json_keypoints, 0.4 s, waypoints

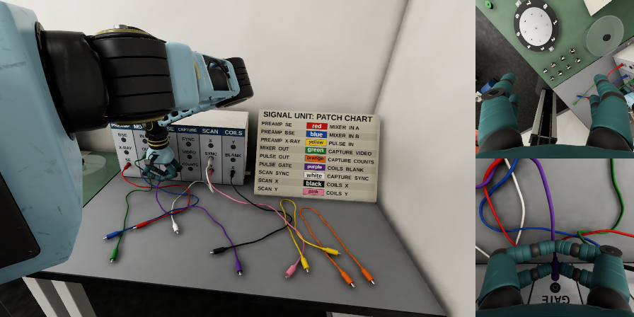R 469 -328 46, 0 0 -100, 58 82 0, 0, tips 19 -5 107, 19 5 106, -19 11 107, -19 -10 107. L 547 106 362, 0 0 -100, 29 -96 0, 112, tips 19 66 131, 19 -66 131, -19 -66 131, -19 66 131. Base. Camera -256 -198 520, 76 -44 -48, -49 -87 3
{"right": {"points": [469.3, -328.9, 165.6, 463.6, -336.6, 45.6, 475.1, -320.2, 45.7], "thumb": [18.6, -5.1, 106.6], "index": [18.6, 5.5, 106.5], "middle": [-18.6, 11.3, 106.7], "ring": [-18.6, -10.3, 106.9]}, "left": {"points": [547.3, 106.2, 481.5, 566.3, 43.2, 361.5, 527.7, 169.1, 361.6], "thumb": [18.6, 66.1, 131.0], "index": [18.6, -66.1, 131.0], "middle": [-18.6, -66.1, 131.0], "ring": [-18.6, 66.1, 131.0]}, "base": [0.0, 0.0, 0.000]}

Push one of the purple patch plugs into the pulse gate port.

{"right": {"points": [475.2, -333.0, 165.6, 469.6, -340.9, 45.6, 481.2, -324.6, 45.7], "thumb": [18.6, 3.6, 99.3], "index": [18.6, -7.7, 94.1], "middle": [-18.6, -3.5, 94.7], "ring": [-18.6, 4.6, 94.8]}, "left": {"points": [548.0, 106.3, 481.1, 566.5, 43.3, 361.0, 528.3, 169.3, 361.2]}, "base": [0.0, 0.1, 0.000]}
